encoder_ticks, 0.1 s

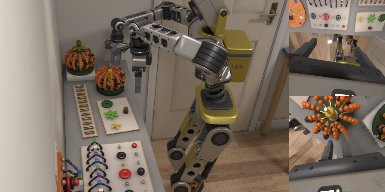R joints 52 67 -63 94 -99 77 -47, 440 -362 125, 5 13 -99, 94 -34 0, 23. L joints -22 132 44 119 130 -84 50, 336 224 408, 0 0 -100, 0 -100 0, 110. Torso joints 455. Base. Camera 373 1330 1160, -5 -80 -60, -100 2 5
2644,2807,1329,3112,922,2925,1518,23,1801,3544,2545,3402,3530,1098,2621,110,455,0,0,2048

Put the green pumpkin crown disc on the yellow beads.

2698,2794,1348,3136,937,3006,1536,23,1801,3544,2545,3402,3529,1098,2620,110,455,0,0,2048
